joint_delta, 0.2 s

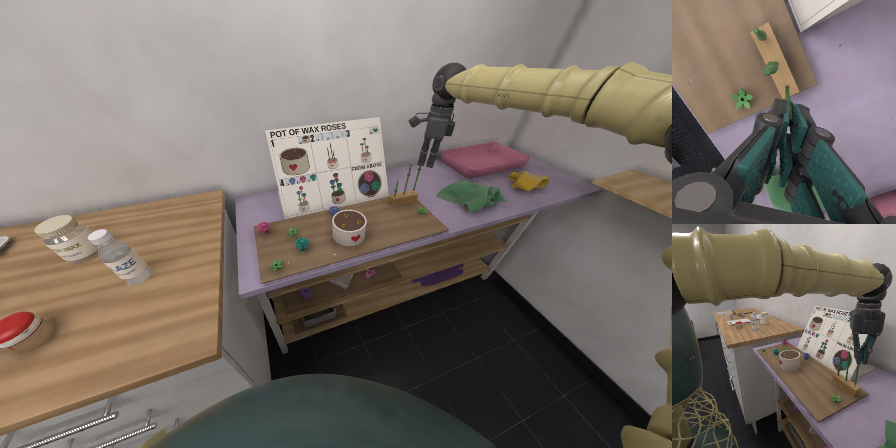R joints 117 23 64 70 119 85 -41, 900 -104 176, -1 1 -100, 99 -14 -1, 5. Torso joints 522. Camera 132 20 528, 72 18 -67, 25 -97 0

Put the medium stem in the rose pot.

R519498508494511524500495
